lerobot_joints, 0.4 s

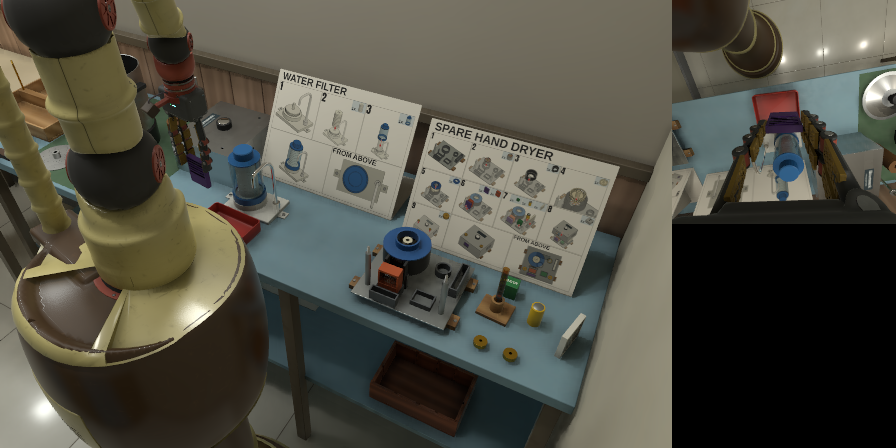R joints -43 -2 43 113 2 25 36, 321 275 239, 1 2 -100, -9 100 2, 54. Torso joints 426. Base. Camera -236 -666 969, 55 50 -67, 66 -75 -2
{"j1.pos": -42.9, "j2.pos": -1.8, "j3.pos": 42.9, "j4.pos": 112.9, "j5.pos": 1.6, "j6.pos": 24.7, "j7.pos": 36.4, "grip.pos": 41, "t1.pos": 425.9, "forward.pos": 0.0, "left.pos": 0.0, "turn_left.pos": 0.0}

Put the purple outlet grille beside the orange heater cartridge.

{"j1.pos": -28.8, "j2.pos": -5.8, "j3.pos": 43.8, "j4.pos": 118.5, "j5.pos": 0.7, "j6.pos": 22.9, "j7.pos": 21.6, "grip.pos": 33, "t1.pos": 426.0, "forward.pos": -0.1, "left.pos": 0.2, "turn_left.pos": 0.0}
